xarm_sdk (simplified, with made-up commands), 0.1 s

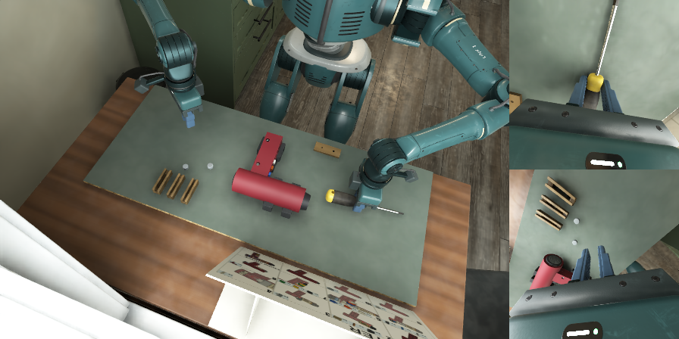R 488 -237 155, 1 0 -100, -65 -76 -1, 16. L 481 229 28, 1 0 -100, 99 13 1, 28. Base. Camera 973 99 839, -51 -16 -85, -36 93 3
right.set_servo_cartesian([488.0, -237.1, 155.2, -179.6, -0.1, -40.9])
right.set_gripper_position(123)
left.set_servo_cartesian([480.6, 228.7, 28.0, 179.6, 0.1, 97.8])
left.set_gripper_position(213)
base.move(0.0, 0.0, 0.0)

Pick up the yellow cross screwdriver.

left.set_gripper_position(158)
base.move(0.0, 0.2, 0.0)
